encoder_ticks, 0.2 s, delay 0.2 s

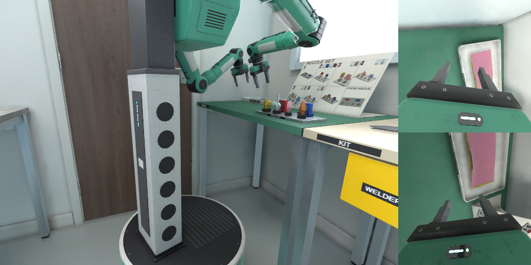R joints 71 4 -86 80 48 -88 1, 641 81 934, 37 -8 -93, 89 -25 38, 70. L joints 28 2 1 96 -3 -96 55, 696 290 937, 47 9 -88, 76 -55 35, 70. Torso joints 713. Base. Camera -440 -690 941, 59 77 -24, 79 -61 1
2853,2093,1068,2956,2597,1049,2061,70,2370,2073,2058,3140,2014,958,2676,70,713,0,0,2048

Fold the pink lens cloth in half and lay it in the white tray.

2853,2093,1070,2962,2599,1043,2065,70,2368,2074,2059,3148,2015,950,2674,70,713,0,0,2048
